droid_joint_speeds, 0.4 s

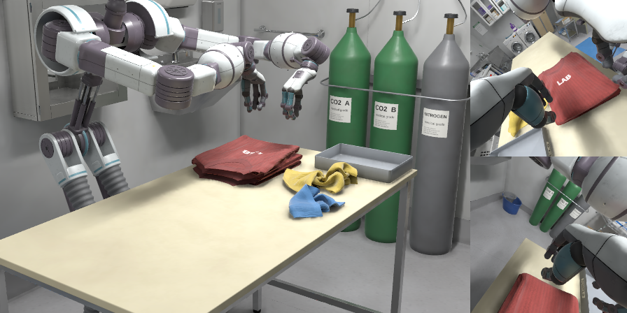R joints 100 -1 -86 103 69 -61 14, 446 386 191, 0 0 -100, 0 100 0, 24, tips 22 36 153, 30 80 154, 6 80 154. L joints 74 68 -46 98 111 -82 -67, 627 385 189, 0 0 -100, 0 100 0, 24, tips 21 -36 153, 29 -80 154, 6 -80 155. Torso joints 471. Base. Camera 1884 -1712 764, -56 77 -29, 81 59 0

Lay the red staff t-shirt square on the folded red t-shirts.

[-0.03, 0.02, -0.02, 0.01, -0.03, 0.02, 0.00, 0.79, 0.000, 0.000, 0.000, 0.000, 0.000, 0.000, 0.000, 0.000, 0.000, -0.03, -0.02, -0.01, -0.01, -0.02, 0.02, -0.02, 0.80, 0.000, 0.000, 0.000, 0.000, 0.000, 0.000, 0.000, 0.000, 0.000, 0.000, 0.000, 0.000, 0.000]
